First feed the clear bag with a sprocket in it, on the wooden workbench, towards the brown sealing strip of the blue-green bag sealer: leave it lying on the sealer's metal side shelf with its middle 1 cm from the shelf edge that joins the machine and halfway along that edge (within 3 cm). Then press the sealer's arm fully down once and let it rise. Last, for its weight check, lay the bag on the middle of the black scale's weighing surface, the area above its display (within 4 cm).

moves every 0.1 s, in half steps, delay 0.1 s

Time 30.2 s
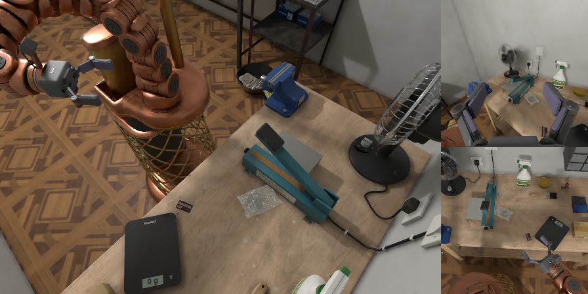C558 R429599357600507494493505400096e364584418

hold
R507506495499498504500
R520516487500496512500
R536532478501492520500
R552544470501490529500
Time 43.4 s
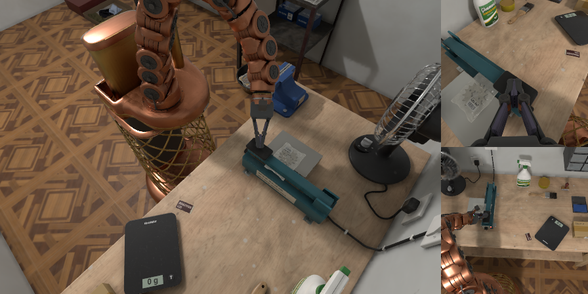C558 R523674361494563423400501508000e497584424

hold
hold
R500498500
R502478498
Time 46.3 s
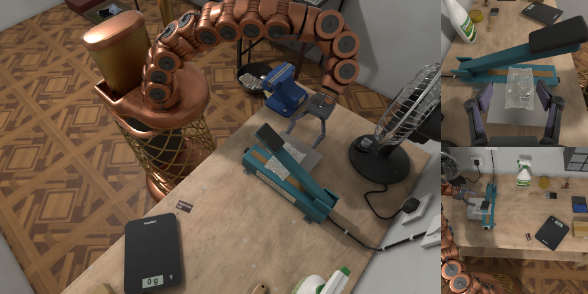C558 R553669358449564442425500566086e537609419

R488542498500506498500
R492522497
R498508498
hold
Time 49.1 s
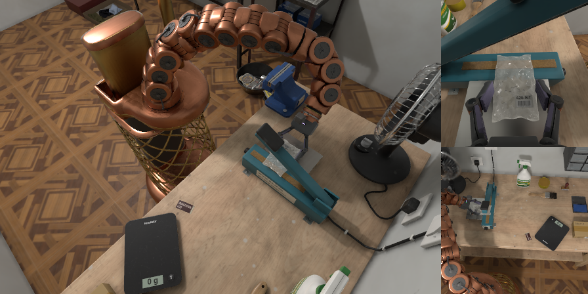C558 R545685360449565443426500567074e534613416

R433468547500492500500
R424476544502492502500
R415486532502492502500e434450495
R407496521502492502500e433458489
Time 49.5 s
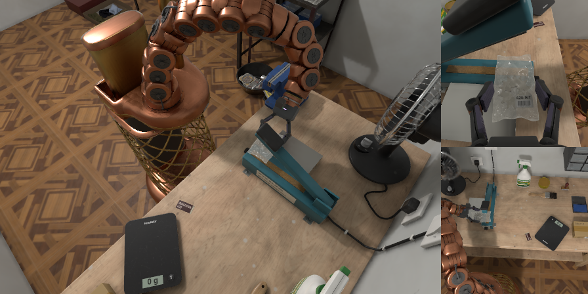C558 R528680371454564439420501560074e517597416

R400500505502492502500e428464482
R396506488502492500500
R396506468502492500500
R403506451502492500500
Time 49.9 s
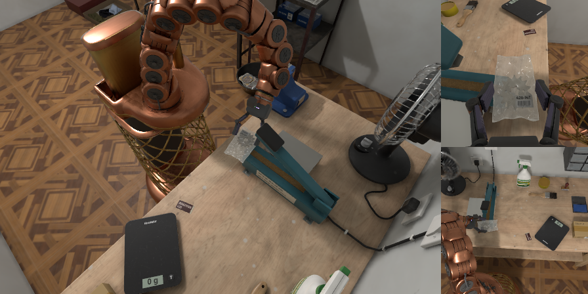C558 R507681369459565435416501554074e500590411

R409504440500494502500
R414502431500494502500
R417502425500494502500e439488463
R420504419500494500500e445490466
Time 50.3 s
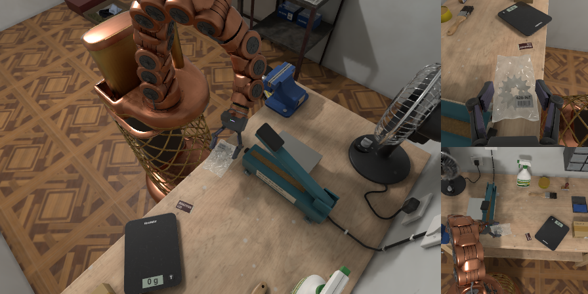C558 R490681356462564433413500550074e489588404

R422506420500494500500e451494467
R427504417500494500500e455496466
R429504417500494500500e461500467
R427506415500494500500e467504468
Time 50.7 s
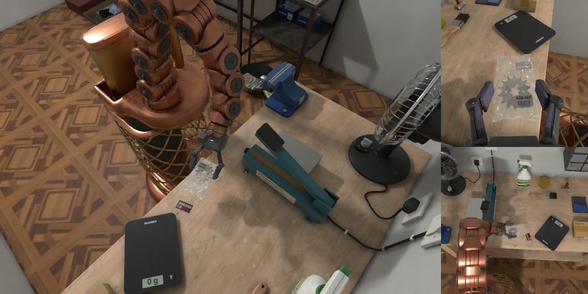C558 R474683339465564432411500546074e479587396

R427508415500492500500e475508467
R429510415500492500500e480512464
R429512417500492500500e479516458
R427516419500490500500e440516433
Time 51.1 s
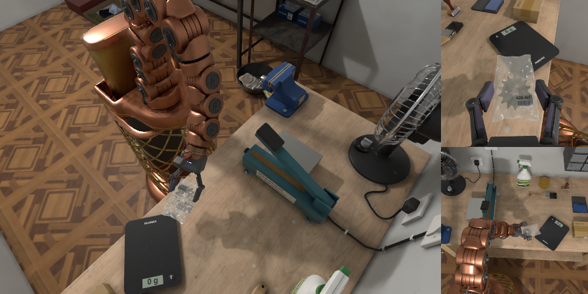C558 R457686319469565430409500540074e472590386

R426522422500490500500e392516409
R428528423498490498500e361526401
R434532424498490500500e355538412
R440534433498492500500e384544432
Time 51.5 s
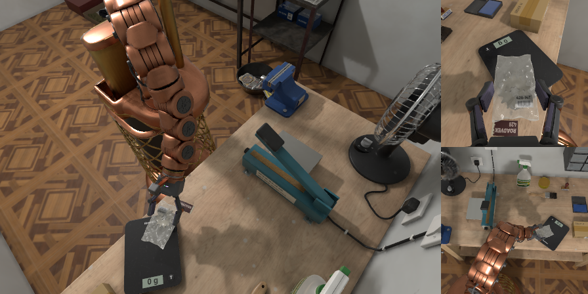C558 R442692302474565429406499534074e447595367

R452538447498492500500e420544448
R468536464e436544461
R480530476498498500500e448540471
R490522488
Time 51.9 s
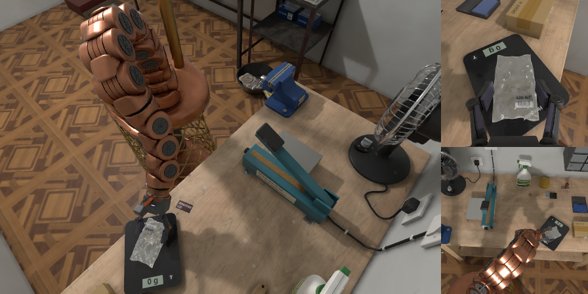C558 R435699294477565428405500530074e432604358

R495514495
R498506498
hold
hold
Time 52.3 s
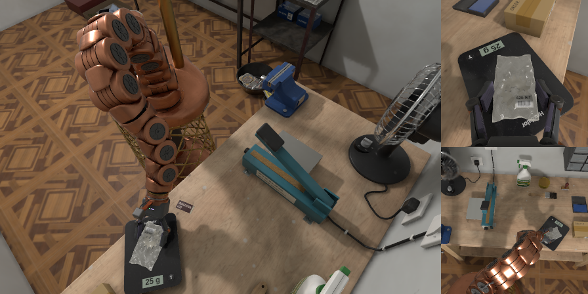C558 R434701293477565427405500530074e431606357

R500500500500500500522
hold
hold
hold
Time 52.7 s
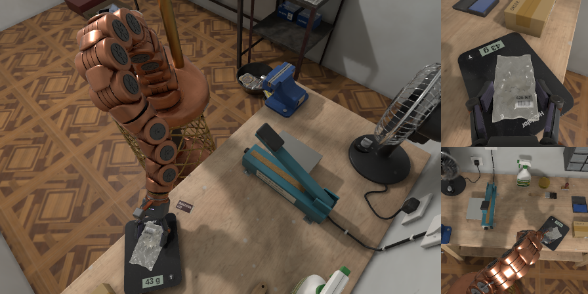C558 R434701293477565427405500530074e431606357

hold
hold
hold
hold
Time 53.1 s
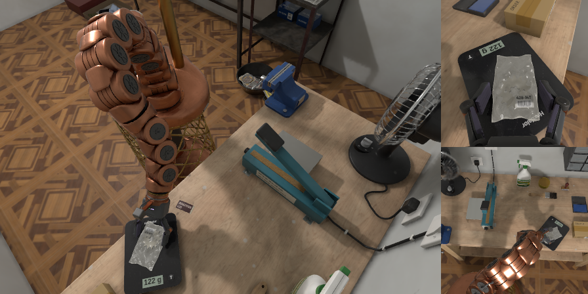C558 R434701293477565427405500530092e431606357

hold
hold
hold
R500498500
R500496500
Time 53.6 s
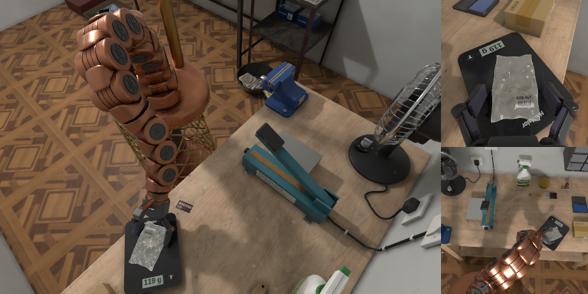C558 R434701293477565427405500530096e431606357

R500482502
R501464506
R505442519e512448539
R511424532e521432558
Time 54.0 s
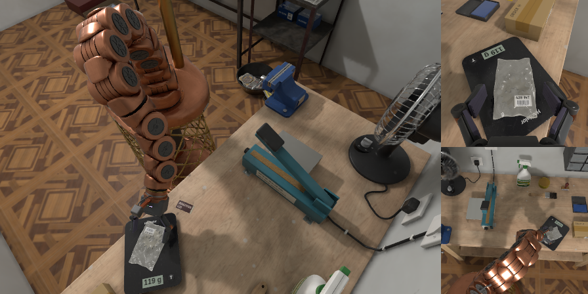C558 R434696294477565427405500530096e431603359

R515414543e522426571
R516420549e525430577
R515434545e525442569
R512452537e519458554
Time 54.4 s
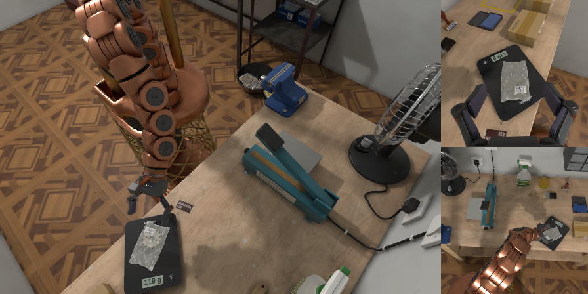C558 R437679304477564427405500530096e435588373

R507474519e511478530
R503490507e506492511
Re504498503
hold
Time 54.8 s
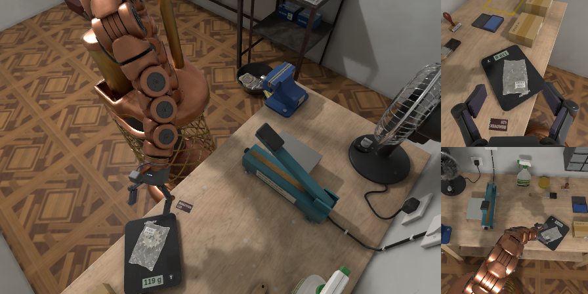C558 R438674307477565427405500530096e438582381

hold
hold
hold
hold
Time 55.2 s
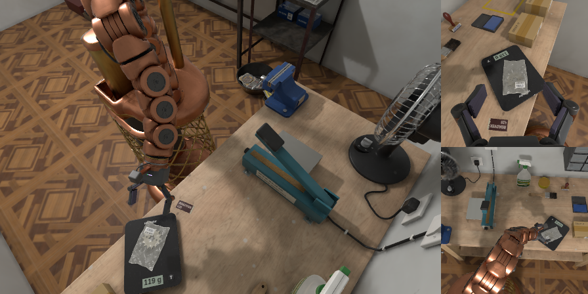C558 R438674307477565427405500530096e438582381

hold
hold
hold
hold
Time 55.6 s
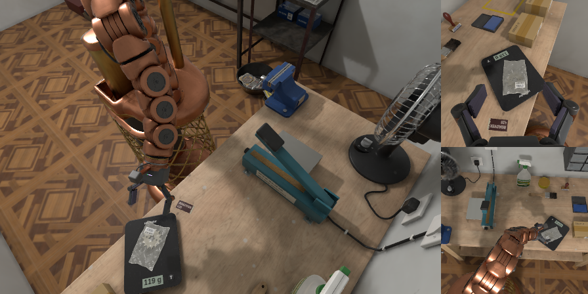C558 R438674307477565427405500530096e438582381

done
